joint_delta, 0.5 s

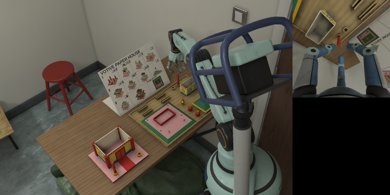R joints 56 63 41 6 68 -43, 388 -593 157, 4 -6 -100, 96 -26 5, 34, tips 0 -25 147, 21 13 146, -21 12 147. Torso joints 298. Base. Camera -25 842 1376, 29 -66 -69, -94 -32 -10

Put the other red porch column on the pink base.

R506542448500506495501t500500500i500500499m500500500 B500500500
